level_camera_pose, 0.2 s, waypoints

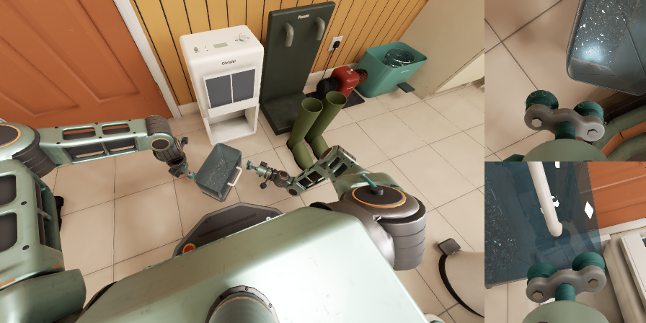R 28 766 398, -91 0 42, 0 -100 0, 40. L -237 628 287, 0 100 0, 91 0 -42, 40. Camera 907, 0 88 48, 100 0 0
R507692350409500542500400500040 L441657322500600500591500458040

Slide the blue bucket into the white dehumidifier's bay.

R506692350410500543500400500040 L440657321500600500590500457040
